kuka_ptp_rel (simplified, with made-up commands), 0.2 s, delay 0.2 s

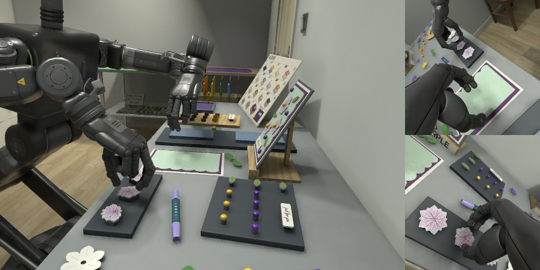R joints 73 77 -62 117 67 -63 32, 494 -331 49, 0 0 -100, 98 19 0, 33, tips 15 23 124, 23 71 126, 6 72 126, -10 41 62, -21 40 56. L joints 90 18 -69 85 96 -74 -28, 497 -54 92, 0 0 -100, 5 100 0, 49, tips 15 -15 125, 24 -79 125, 6 -79 126, -10 -40 66, -22 -39 59. Torso joints 181. Base. Camera 777 -786 325, -27 91 -32, 96 29 3

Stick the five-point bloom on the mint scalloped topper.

R: PTP_REL {A1 -0.38, A2 -0.02, A3 -0.19, A4 -0.07, A5 -0.38, A6 0.46, A7 0.10}
R: GRIP(35.2)
R: SET_middle({middle_x 0.0, middle_y 0.1, middle_z -1.0})
L: GRIP(48.7)
